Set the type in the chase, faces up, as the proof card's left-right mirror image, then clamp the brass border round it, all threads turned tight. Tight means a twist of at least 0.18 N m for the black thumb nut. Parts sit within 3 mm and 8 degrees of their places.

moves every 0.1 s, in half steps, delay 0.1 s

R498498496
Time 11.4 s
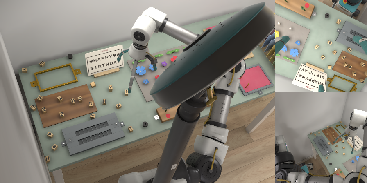C559 R535824461500600500405500470175t500404700i583548700m417548700e619765434

R498502496
R491516495500498500500e495516509
R483542492500496498500e492540519
R474570487500492498500e487566530
R466590484500490498500e484582534
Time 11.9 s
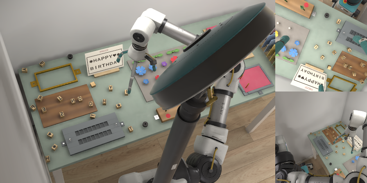C559 R534828461500600500405500469175t500404700i583548700m417548700e617769436

R464594480500490500500e482590534
R468584479e483586528
R476562483500496502500e492566519
R485536488e495540511
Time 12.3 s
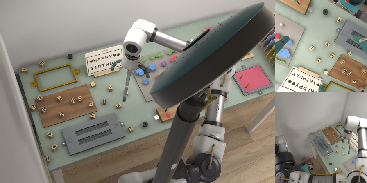C559 R529843458501600499407500465175t500404700i583548700m417548700e614783441

Re502520504
hold
hold
hold
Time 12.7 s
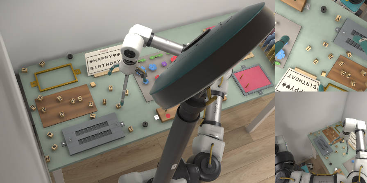C559 R527846457500600500407500464175t500404700i583548700m417548700e614785442

hold
hold
hold
R498496496
hold
R497496494
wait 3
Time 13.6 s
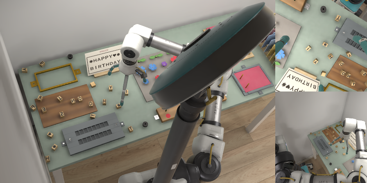C559 R527846457500600499407500464175t500404700i583548700m417548700e614785442

R489526493502498500500t500504500i497498500m503498500
R481558488502496500500t500509500i492495500m508495500
R472592481502494500500t500512500i490494500m510494500
R466610480500494500500t500511500i490495500m510495500
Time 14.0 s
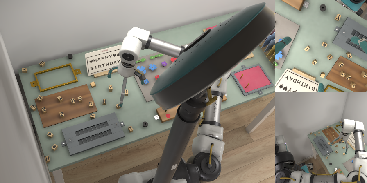C559 R525853456500600500407500462159t500414700i575543700m425543700e612788443

R465616478500494500500t500511500i490495500m510495500
R470614481500494500500t500511500i491495500m509495500
R476598485t500511500i491494500m509494500
R487578489t500511500i491494500m509494500
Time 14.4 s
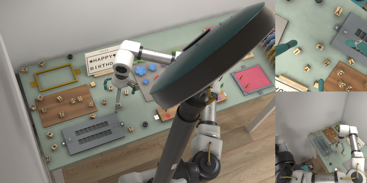C559 R520872453500600500409500459130t500429700i562536700m438536700e608797444

R493550493t500511500i491494500m510494500
Rt500511500i490495500m510495500
Rt500511500i490495500m510495500
Rt500511500i490495500m510494500
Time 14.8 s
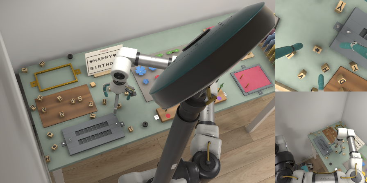C559 R519878453500600500409500459100t500444700i549529700m451529700e607800445

Rt500512500i490494500m510494500
Rt500512500i490494500m510494500
Rt500507500i494496500
Rt500505500i497498501m503498501
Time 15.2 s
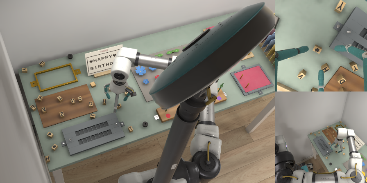C559 R519878453500600500409500459072t500459700i537522700m463521700e607800445

Rt500503500i497498501m503498501
Ri496498501m503498501
Ri496498500m504498500
Ri495497500m505497500
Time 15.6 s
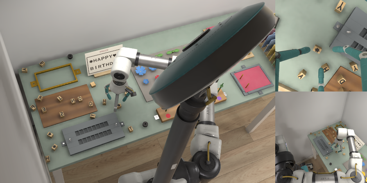C559 R519878453500600500409500459064t500462700i533519701m467519701e607800445

Ri495497500m505497500
Ri496498500m504498500
Ri496498500m504498500
Ri496497500m504498500
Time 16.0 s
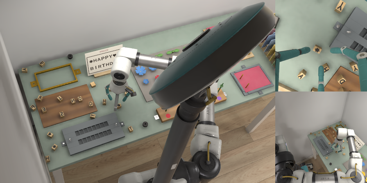C559 R519878453500600500409500459055t500462700i528516701m472516701e607800445

Ri496497500m504497500
Ri496498500m504497500
Ri496498500m504498500
Ri496498500m505498500
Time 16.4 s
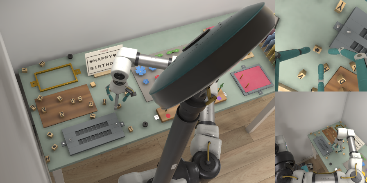C559 R519878453500600500409500459047t500462700i523513701m478513701e607800445

R498502498500498500500i496497500m505498500
R498520496i495497500m504497500
R498538496i495497499m505497499
R500546496i495497499m505497499
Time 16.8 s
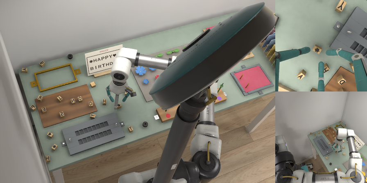C559 R519881453500600500409500458038t500462700i517509701m484509701e607801445

R500542496i495498499m505497499
R500530498i496498500
R498520498i498499500
hold
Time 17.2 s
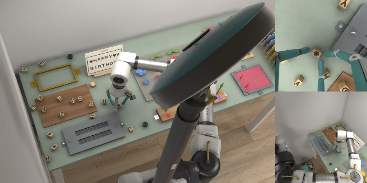C559 R519887453500600500409500458031t500462700i512507700m488507700e607805445

R498504496
hold
hold
hold
R500498498t500505500i497498500m503499500
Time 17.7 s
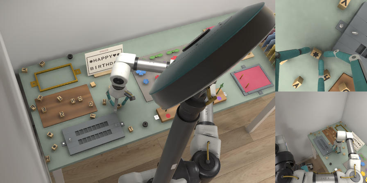C559 R519888453500600500409500458030t500462700i512507700m488507700e607805445

Rt500503500
Rt500503500i497498500m503498500
Rt500503501i496498500m503498500
Rm503498500
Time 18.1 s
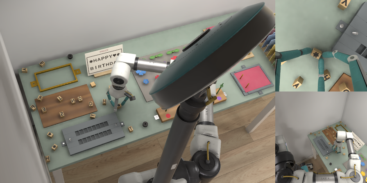C559 R519888453500600500409500458021t500467700i508504700m492505700e607805445

Rt500504500
Rt500505500
Rt500505500
Rt500505500i499498499m502498500
Rt500504499i499497498m502497499
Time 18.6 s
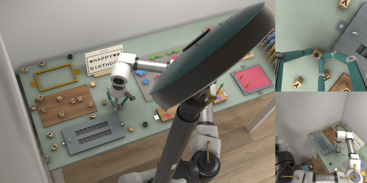C559 R519888453500600500409500458017t500470701i506505700m494505700e607805445

Ri499496499m503496499
Ri499495499m503495498
Ri498495499m502495498
Ri497495498m501495498
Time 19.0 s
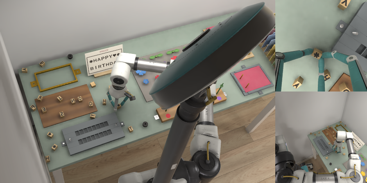C559 R519888453500600500409500458016t500470701i507503700m495503700e607805445

R498486496500494500500
R497464494500486500500
R494444487502468500500
R491438471502442500500
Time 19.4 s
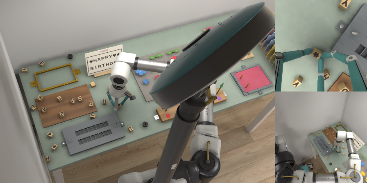C559 R519885452500600500411500454016t500469701i506502699m494502699e607803445

R485446455502418500500
R480460444502402500500e484476500
R479474438502396498500e484484502
R479484436502396498500e482492502
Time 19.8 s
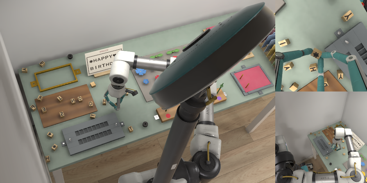C559 R516877446500600501440501420016t500469701i506502699m494502699e605799445

R479492436502396498500e480502502
R477496434500396498500e474500501
R476500432500398498500
R476504426500400498500
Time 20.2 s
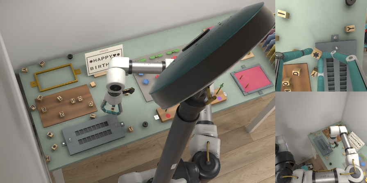C559 R513876436500600502494502400016t500469701i506502699m494502699e600798445

R479512434502418500500
R485522451502444500500
R491524471500470500500
R494518487
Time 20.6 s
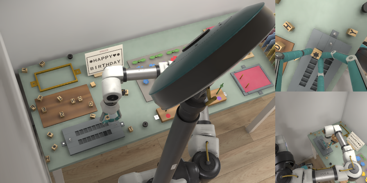C559 R510878426499600502537502407016t500469701i506502699m494502699e596800445

R497508494
hold
hold
R500508496504500502500
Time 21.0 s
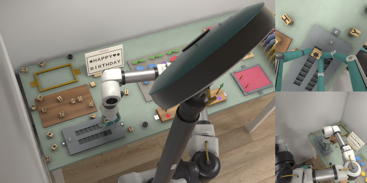C559 R509880425500600502540502408016t500469701i506502699m494502699e596801445

R500518496506500503500
R500524496
R500522498
R500518498
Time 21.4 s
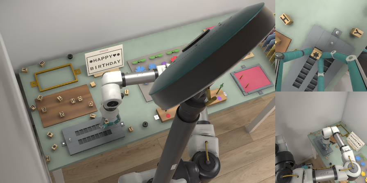C559 R509883425498600504540505408016t500469701i506502699m494502699e596802445

R500516498
R498514498
R498512498
hold
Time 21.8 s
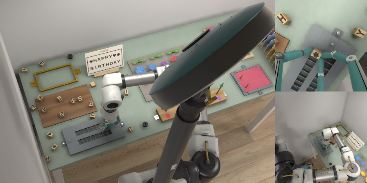C559 R509886426498600504540505408016t500469701i506502699m494502699e596804445

R500504496
R500500496
hold
hold
Rt500495500i502501499m498501499
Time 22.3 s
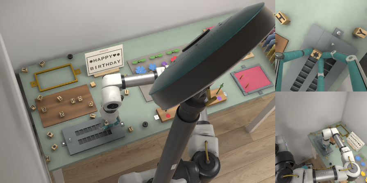C559 R509887425498600504540505408016t500469701i506502699m494502699e596804445

hold
Rt500495500
Rt500496500i504503501m496503501
Rt500497499i504503501m496503501
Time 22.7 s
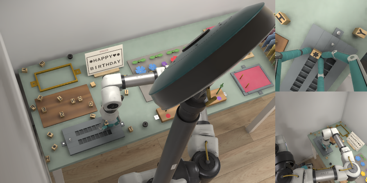C559 R509887425498600504540505408023t500463701i508503698m492503698e596804445

Rt500499499
hold
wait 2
R498474500500502500500
R497452506500506500500
